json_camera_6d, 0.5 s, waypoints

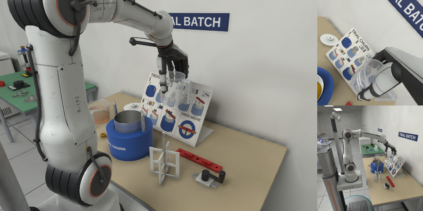R 48 -100 952, 8 90 44, 37 -43 82, 104, tips 22 2 179, 30 125 178, 5 129 179, -18 123 173, -39 124 155. Base. Camera 641, -3 -90 -44
{"arm": {"position": [0.048, -0.100, 0.952], "rotation": [-0.926, -0.097, 0.366, 0.370, -0.433, 0.822], "gripper": 0.104, "thumb": [0.022, 0.002, 0.179], "index": [0.030, 0.125, 0.178], "middle": [0.005, 0.129, 0.179], "ring": [-0.018, 0.123, 0.173], "little": [-0.039, 0.124, 0.155]}, "base": [0.000, 0.000, 0.000]}

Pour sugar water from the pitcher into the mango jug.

{"arm": {"position": [0.168, -0.090, 0.921], "rotation": [-0.858, -0.149, 0.491, 0.507, -0.402, 0.763], "gripper": 0.089, "thumb": [0.021, 0.022, 0.181], "index": [0.029, 0.104, 0.177], "middle": [0.006, 0.118, 0.178], "ring": [-0.016, 0.116, 0.173], "little": [-0.039, 0.124, 0.155]}, "base": [0.000, 0.000, 0.000]}
